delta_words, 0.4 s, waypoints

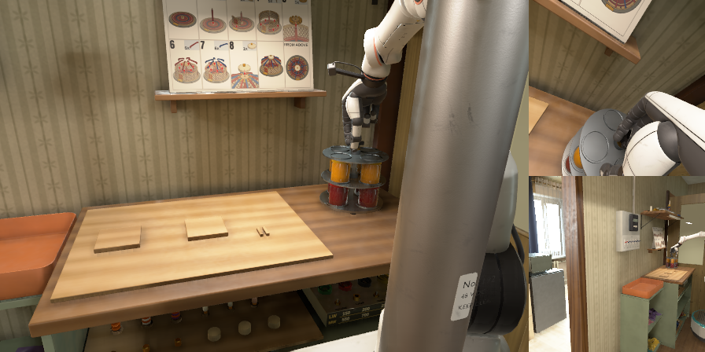R 252 235 1008, 0 100 -1, 0 1 100, 26, tips 21 31 177, 21 97 177, 9 62 105, -14 57 94, -30 56 85. Base. Camera 443, 0 32 95, 100 -1 0

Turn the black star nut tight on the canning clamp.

R right 15 down 1 away 29 ccw 4 open 2t500501500i500505502m500500500r500500500l500500500 B500500500
